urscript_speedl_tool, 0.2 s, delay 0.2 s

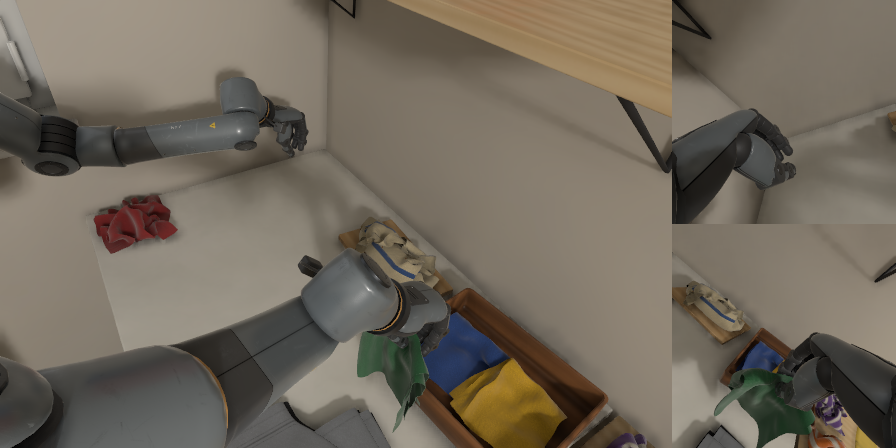R 114 532 395, 7 100 5, 81 -9 58, 0, tips 17 41 122, 24 56 124, 6 58 125, -13 52 121. L -82 556 947, 12 98 17, -54 21 -81, 11, tips 17 -33 124, 25 -60 125, 6 -60 124, -14 -61 121. Camera 740, 2 64 77, 100 -3 0

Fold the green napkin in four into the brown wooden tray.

speedl(in_tool([0.000, 0.000, 0.000, 0.00, 0.00, 0.00]), a=5) # right
rq_move(255) # right
set_thumb([0.000, 0.000, 0.000]) # right
set_index([0.000, 0.000, 0.000]) # right
set_middle([0.000, 0.000, 0.000]) # right
set_ring([0.000, 0.000, 0.000]) # right
speedl(in_tool([0.000, 0.000, 0.000, 0.00, 0.00, 0.00]), a=5) # left
rq_move(227) # left
set_thumb([0.000, 0.000, 0.000]) # left
set_index([0.000, 0.000, 0.000]) # left
set_middle([0.000, 0.000, 0.000]) # left
set_ring([0.000, 0.000, 0.000]) # left
